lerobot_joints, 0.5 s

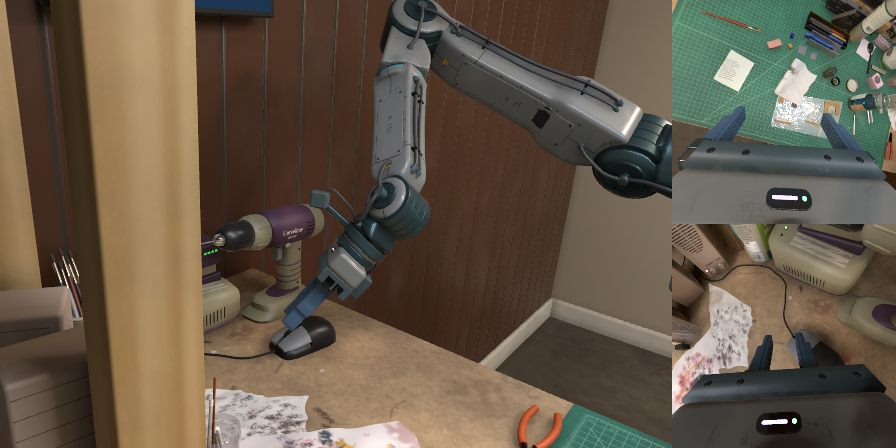R joints -29 119 121 45 -53 -56, 530 -539 70, 51 -43 -75, -76 -63 -16, 32. L joints 18 105 136 -85 66 63, 436 380 238, 51 -8 -86, 21 -95 22, 110. Torso joints 708. Camera 1068 -53 463, -74 -58 -33, -63 78 5
{"right_j1.pos": -28.6, "right_j2.pos": 118.7, "right_j3.pos": 121.4, "right_j4.pos": 44.6, "right_j5.pos": -53.4, "right_j6.pos": -55.8, "right_grip.pos": 29, "left_j1.pos": 18.1, "left_j2.pos": 105.4, "left_j3.pos": 136.2, "left_j4.pos": -85.4, "left_j5.pos": 66.4, "left_j6.pos": 63.3, "left_grip.pos": 100, "t1.pos": 707.8}

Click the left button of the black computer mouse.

{"right_j1.pos": -12.5, "right_j2.pos": 112.9, "right_j3.pos": 128.9, "right_j4.pos": 54.0, "right_j5.pos": -65.2, "right_j6.pos": -66.9, "right_grip.pos": 100, "left_j1.pos": 17.6, "left_j2.pos": 105.9, "left_j3.pos": 136.1, "left_j4.pos": -85.4, "left_j5.pos": 65.8, "left_j6.pos": 63.3, "left_grip.pos": 100, "t1.pos": 707.8}
